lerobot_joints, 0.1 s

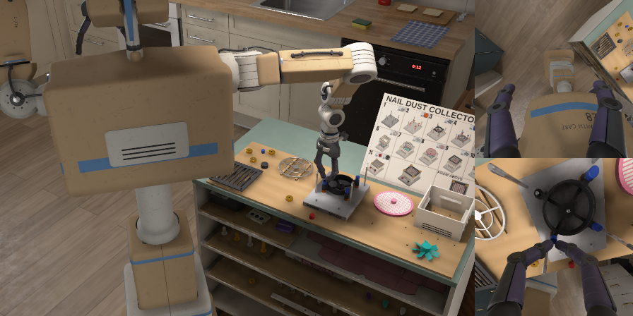R joints 67 100 -117 105 -41 -8 -113, 123 -570 94, 0 0 -100, -92 -40 0, 2, tips 0 -9 146, 0 9 146. L joints 158 2 -109 93 -70 67 -89, 275 72 558, 0 0 -100, 0 -100 0, 126, tips 0 75 146, 0 -74 147. Torso joints 702. Base. Camera -1210 20 1148, 81 -18 -56, -23 -97 -2
{"right_j1.pos": 67.5, "right_j2.pos": 100.0, "right_j3.pos": -117.2, "right_j4.pos": 105.4, "right_j5.pos": -40.9, "right_j6.pos": -7.9, "right_j7.pos": -112.8, "right_grip.pos": 1, "right_thumb_x.pos": 0.0, "right_thumb_y.pos": -8.9, "right_thumb_z.pos": 145.6, "right_index_x.pos": 0.0, "right_index_y.pos": 9.3, "right_index_z.pos": 146.2, "left_j1.pos": 157.8, "left_j2.pos": 2.2, "left_j3.pos": -108.7, "left_j4.pos": 92.8, "left_j5.pos": -70.2, "left_j6.pos": 66.9, "left_j7.pos": -88.8, "left_grip.pos": 100, "left_thumb_x.pos": 0.0, "left_thumb_y.pos": 74.6, "left_thumb_z.pos": 146.0, "left_index_x.pos": 0.0, "left_index_y.pos": -74.0, "left_index_z.pos": 146.6, "t1.pos": 701.8, "forward.pos": 0.0, "left.pos": 0.0, "turn_left.pos": 0.0}

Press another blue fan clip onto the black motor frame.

{"right_j1.pos": 67.5, "right_j2.pos": 100.0, "right_j3.pos": -117.2, "right_j4.pos": 105.4, "right_j5.pos": -40.9, "right_j6.pos": -7.9, "right_j7.pos": -112.8, "right_grip.pos": 0, "right_thumb_x.pos": 0.0, "right_thumb_y.pos": -4.9, "right_thumb_z.pos": 145.6, "right_index_x.pos": 0.0, "right_index_y.pos": 5.3, "right_index_z.pos": 146.2, "left_j1.pos": 157.8, "left_j2.pos": 2.2, "left_j3.pos": -108.6, "left_j4.pos": 92.8, "left_j5.pos": -70.2, "left_j6.pos": 66.9, "left_j7.pos": -88.7, "left_grip.pos": 100, "left_thumb_x.pos": 0.0, "left_thumb_y.pos": 74.6, "left_thumb_z.pos": 146.0, "left_index_x.pos": 0.0, "left_index_y.pos": -74.0, "left_index_z.pos": 146.6, "t1.pos": 701.8, "forward.pos": 0.0, "left.pos": 0.0, "turn_left.pos": 0.0}
